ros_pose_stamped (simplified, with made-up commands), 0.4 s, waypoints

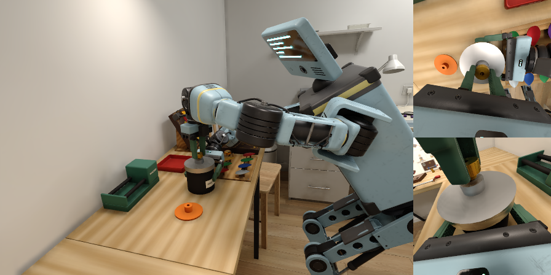R 569 262 51, 9 93 -35, 100 -10 0, 103. L 569 263 141, 0 0 -100, -43 -90 0, 30. Base. Camera 264 1026 479, 32 -89 -32, -95 -31 -6
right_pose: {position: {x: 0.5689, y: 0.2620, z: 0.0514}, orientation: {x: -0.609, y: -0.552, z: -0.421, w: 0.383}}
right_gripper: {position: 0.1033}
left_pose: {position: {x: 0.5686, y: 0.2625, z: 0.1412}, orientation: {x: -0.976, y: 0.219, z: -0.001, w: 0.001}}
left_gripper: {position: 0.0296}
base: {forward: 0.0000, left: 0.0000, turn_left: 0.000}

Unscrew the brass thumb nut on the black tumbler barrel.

right_pose: {position: {x: 0.5689, y: 0.2623, z: 0.0515}, orientation: {x: -0.608, y: -0.552, z: -0.423, w: 0.384}}
right_gripper: {position: 0.1023}
left_pose: {position: {x: 0.5687, y: 0.2617, z: 0.1414}, orientation: {x: -0.992, y: -0.128, z: -0.001, w: 0.001}}
left_gripper: {position: 0.0000}
